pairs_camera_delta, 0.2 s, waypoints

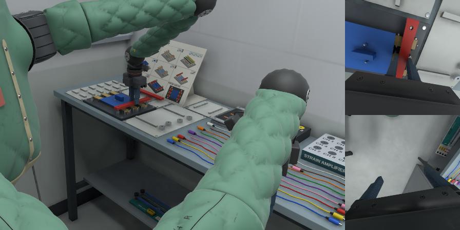R 186 153 758, -6 92 39, 19 -38 91, 110. L -172 -66 1723, -5 92 39, 72 30 -62, 23. Base. Camera 1500, 5 -92 -39

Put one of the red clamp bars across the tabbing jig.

R: position x=+0 y=+0 z=-1 | L: position x=+0 y=+7 z=+3 rotation rx=-0.1 ry=+0.1 rz=+0.0 grip=-8 | base forward=+0 left=+0 turn_left=+0.0
